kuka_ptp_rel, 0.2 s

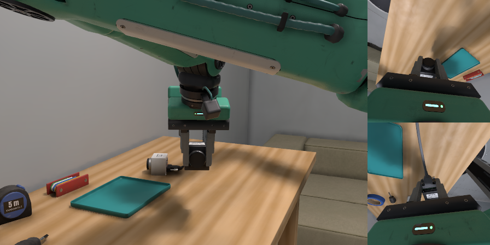R joints 110 37 -110 115 -69 66 135, 488 -90 142, -10 22 -97, -91 -42 0, 36. L joints 107 21 -105 118 92 -63 32, 457 -31 129, 11 -22 -97, 91 42 1, 33. Torso joints 559. Camera 172 648 341, 41 -89 -19, -91 -42 0

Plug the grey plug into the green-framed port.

R: PTP_REL {A1 0.07, A2 -0.27, A3 -0.04, A4 0.12, A5 -0.14, A6 -0.05, A7 0.42}
R: GRIP(63.8)
L: GRIP(23.1)
